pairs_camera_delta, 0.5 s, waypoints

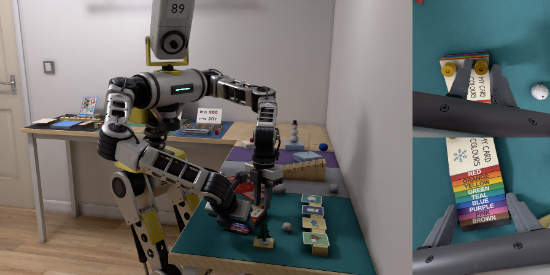R 90 244 1085, 32 58 74, 88 11 -47, 70. L 170 200 1172, 0 97 24, 68 18 -71, 27. Base. Camera 512, 0 -97 -24

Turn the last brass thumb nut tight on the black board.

R: position x=+0 y=+0 z=+0 rotation rx=+0.1 ry=-0.1 rz=+0.1 grip=-8 | L: position x=+0 y=-1 z=+0 rotation rx=+0.4 ry=-67.2 rz=-16.2 | base forward=+0 left=+0 turn_left=+0.0
